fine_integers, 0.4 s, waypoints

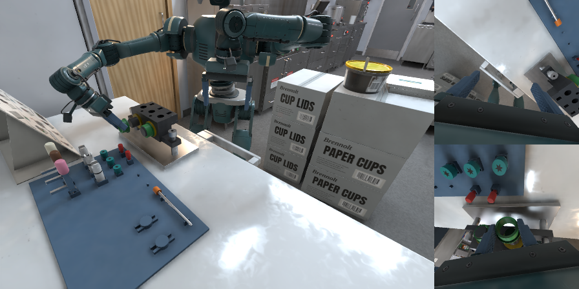R 518 -266 106, -28 47 -83, -49 -82 -30, 45. L 515 110 234, 0 0 -100, 0 -100 0, 110. Base. Camera 1113 209 498, -81 -17 -56, -21 98 2
51846,-26635,10643,-25963,6109,5609,4491,51465,11006,23432,31415,2,9,11000,0,0,0

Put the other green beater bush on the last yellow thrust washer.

50936,-26518,10370,-25270,5449,6673,3493,51456,11002,23438,31414,8,7,11000,22,38,2
